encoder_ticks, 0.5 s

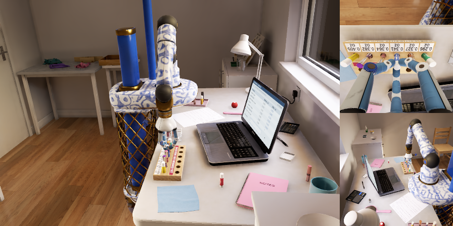R joints 78 50 -7 98 10 33 -152, 113 -480 80, 0 0 -100, 50 87 0, 10, tips 0 -11 146, 12 7 146, -12 7 147. Torso joints 574. Base. Camera 307 -1600 695, -14 92 -37, 99 13 -5
2935,2614,1963,3166,2165,2420,324,10,0,-11,146,12,7,146,-12,7,147,574,0,0,2048

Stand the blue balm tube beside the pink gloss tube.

2938,2627,1966,3162,2165,2409,324,11,0,-13,146,13,8,146,-13,7,147,574,0,0,2048
